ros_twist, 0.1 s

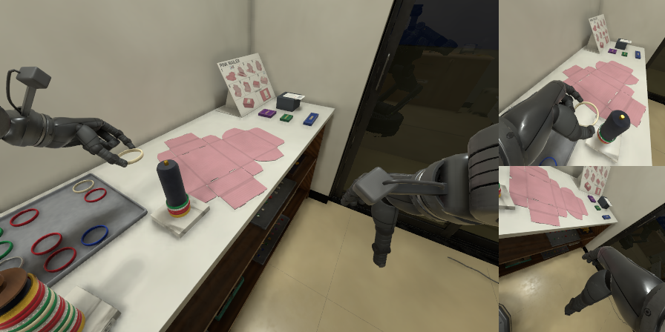R 392 -194 977, 0 0 -100, 100 0 0, 96, tips 15 -12 123, 21 106 124, 4 106 125, -13 107 122, -28 104 102. L 573 287 1007, 11 -60 -79, -98 -20 1, 37, tips 16 -10 124, 15 -81 125, 6 -44 68, -10 -41 61, -21 -40 55. Base. Camera 177 0 1266, 80 0 -60, 0 -100 0

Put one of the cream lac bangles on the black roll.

right_twist: {linear: {x: 0.000, y: 0.000, z: 0.000}, angular: {x: 0.00, y: 0.00, z: 0.00}}
right_gripper: {position: 0.096}
right_thumb: {thumb_x: 0.000, thumb_y: 0.000, thumb_z: 0.000}
right_index: {index_x: 0.000, index_y: 0.000, index_z: 0.000}
right_middle: {middle_x: 0.000, middle_y: 0.000, middle_z: 0.000}
right_ring: {ring_x: 0.000, ring_y: 0.000, ring_z: 0.000}
right_little: {little_x: 0.000, little_y: 0.000, little_z: 0.000}
left_twist: {linear: {x: -0.017, y: -0.142, z: 0.031}, angular: {x: 0.02, y: -0.02, z: -0.70}}
left_gripper: {position: 0.023}
left_thumb: {thumb_x: 0.000, thumb_y: 0.000, thumb_z: 0.000}
left_index: {index_x: 0.000, index_y: 0.000, index_z: 0.000}
left_middle: {middle_x: 0.000, middle_y: 0.000, middle_z: 0.000}
left_ring: {ring_x: 0.000, ring_y: 0.000, ring_z: 0.000}
left_little: {little_x: 0.000, little_y: 0.000, little_z: 0.000}
cmd_vel: {linear: {x: 0.000, y: 0.000}, angular: {z: 0.00}}
